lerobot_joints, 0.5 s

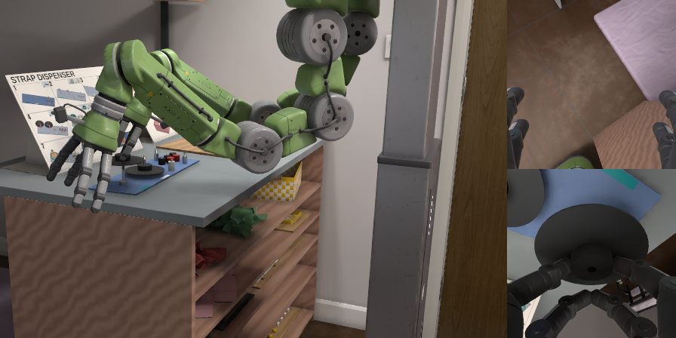R joints -28 23 28 72 143 117 47, 618 103 99, 39 26 -88, -54 84 0, 34, tips 18 -25 146, 18 26 146, -18 5 146, -18 -6 146. L joints 45 -13 70 73 131 134 -128, 425 542 132, 30 30 -91, 82 -57 8, 126, tips 18 74 147, 18 -74 147, -18 -74 147, -18 74 147. Torso joints 669. Base. Camera -258 1430 449, 34 -91 -24, -93 -36 3
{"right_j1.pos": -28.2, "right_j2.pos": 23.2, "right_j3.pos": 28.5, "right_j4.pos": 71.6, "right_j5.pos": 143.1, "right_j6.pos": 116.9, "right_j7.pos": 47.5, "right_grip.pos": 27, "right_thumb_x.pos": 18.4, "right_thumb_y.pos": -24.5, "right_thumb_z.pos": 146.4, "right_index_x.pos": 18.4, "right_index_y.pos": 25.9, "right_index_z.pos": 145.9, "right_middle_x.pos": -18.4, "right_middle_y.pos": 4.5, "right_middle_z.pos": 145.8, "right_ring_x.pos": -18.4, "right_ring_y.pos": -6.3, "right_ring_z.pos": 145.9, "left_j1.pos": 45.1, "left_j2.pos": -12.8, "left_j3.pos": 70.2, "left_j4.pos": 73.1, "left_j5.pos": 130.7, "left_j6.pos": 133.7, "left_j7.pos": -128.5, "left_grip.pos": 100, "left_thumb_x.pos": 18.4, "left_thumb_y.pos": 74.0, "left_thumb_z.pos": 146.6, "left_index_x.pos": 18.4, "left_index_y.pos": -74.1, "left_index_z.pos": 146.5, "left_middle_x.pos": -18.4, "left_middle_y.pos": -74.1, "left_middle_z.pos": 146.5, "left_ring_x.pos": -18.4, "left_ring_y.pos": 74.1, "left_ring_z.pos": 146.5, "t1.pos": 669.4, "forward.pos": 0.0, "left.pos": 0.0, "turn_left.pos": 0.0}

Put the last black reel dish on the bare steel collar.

{"right_j1.pos": -28.1, "right_j2.pos": 22.6, "right_j3.pos": 27.8, "right_j4.pos": 72.0, "right_j5.pos": 144.1, "right_j6.pos": 115.5, "right_j7.pos": 48.0, "right_grip.pos": 16, "right_thumb_x.pos": 18.4, "right_thumb_y.pos": -18.3, "right_thumb_z.pos": 144.3, "right_index_x.pos": 18.4, "right_index_y.pos": 16.0, "right_index_z.pos": 143.9, "right_middle_x.pos": -18.4, "right_middle_y.pos": -4.5, "right_middle_z.pos": 141.7, "right_ring_x.pos": -18.4, "right_ring_y.pos": 2.8, "right_ring_z.pos": 141.6, "left_j1.pos": 45.1, "left_j2.pos": -12.8, "left_j3.pos": 70.2, "left_j4.pos": 73.1, "left_j5.pos": 130.7, "left_j6.pos": 133.7, "left_j7.pos": -128.5, "left_grip.pos": 100, "left_thumb_x.pos": 18.4, "left_thumb_y.pos": 74.0, "left_thumb_z.pos": 146.6, "left_index_x.pos": 18.4, "left_index_y.pos": -74.1, "left_index_z.pos": 146.5, "left_middle_x.pos": -18.4, "left_middle_y.pos": -74.1, "left_middle_z.pos": 146.5, "left_ring_x.pos": -18.4, "left_ring_y.pos": 74.1, "left_ring_z.pos": 146.5, "t1.pos": 669.4, "forward.pos": 0.0, "left.pos": 0.0, "turn_left.pos": 0.0}
